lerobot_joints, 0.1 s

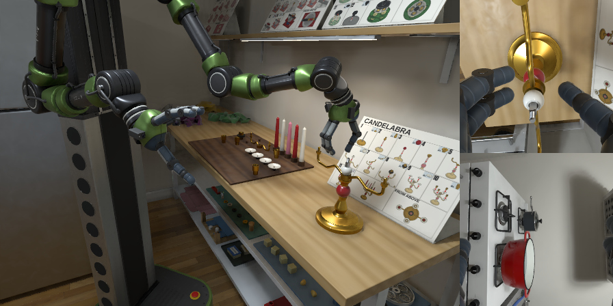R joints 10 -36 141 0 -62 0, 436 -286 342, 97 -18 -14, 14 -2 99, 126, tips 0 -75 146, 12 74 147, -12 74 147. L joints -10 29 74 -28 -75 -132, 691 158 230, 1 -2 -100, 80 60 0, 42, tips 0 30 145, 12 -29 147, -12 -29 146. Torso joints 816. Base. Camera 728 -747 535, -38 85 -36, 91 41 0
{"right_j1.pos": 10.1, "right_j2.pos": -36.4, "right_j3.pos": 141.0, "right_j4.pos": -0.4, "right_j5.pos": -62.5, "right_j6.pos": 0.3, "right_grip.pos": 100, "right_thumb_x.pos": 0.0, "right_thumb_y.pos": -74.9, "right_thumb_z.pos": 145.6, "right_index_x.pos": 11.5, "right_index_y.pos": 73.7, "right_index_z.pos": 146.7, "right_middle_x.pos": -11.5, "right_middle_y.pos": 73.7, "right_middle_z.pos": 146.7, "left_j1.pos": -10.3, "left_j2.pos": 29.5, "left_j3.pos": 74.3, "left_j4.pos": -28.3, "left_j5.pos": -75.3, "left_j6.pos": -131.6, "left_grip.pos": 33, "left_thumb_x.pos": 0.0, "left_thumb_y.pos": 30.1, "left_thumb_z.pos": 145.1, "left_index_x.pos": 11.5, "left_index_y.pos": -28.9, "left_index_z.pos": 146.6, "left_middle_x.pos": -11.5, "left_middle_y.pos": -29.0, "left_middle_z.pos": 146.3, "t1.pos": 815.9, "forward.pos": 0.0, "left.pos": 0.0, "turn_left.pos": 0.0}

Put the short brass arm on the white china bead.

{"right_j1.pos": 10.1, "right_j2.pos": -36.3, "right_j3.pos": 141.0, "right_j4.pos": -0.4, "right_j5.pos": -62.6, "right_j6.pos": 0.4, "right_grip.pos": 100, "right_thumb_x.pos": 0.0, "right_thumb_y.pos": -74.8, "right_thumb_z.pos": 145.6, "right_index_x.pos": 11.5, "right_index_y.pos": 73.6, "right_index_z.pos": 146.8, "right_middle_x.pos": -11.5, "right_middle_y.pos": 73.6, "right_middle_z.pos": 146.8, "left_j1.pos": -8.9, "left_j2.pos": 24.1, "left_j3.pos": 83.5, "left_j4.pos": -31.6, "left_j5.pos": -83.5, "left_j6.pos": -126.4, "left_grip.pos": 35, "left_thumb_x.pos": 0.0, "left_thumb_y.pos": 30.8, "left_thumb_z.pos": 144.8, "left_index_x.pos": 11.5, "left_index_y.pos": -29.9, "left_index_z.pos": 146.6, "left_middle_x.pos": -11.5, "left_middle_y.pos": -30.0, "left_middle_z.pos": 146.2, "t1.pos": 815.8, "forward.pos": -0.1, "left.pos": 0.0, "turn_left.pos": 0.0}
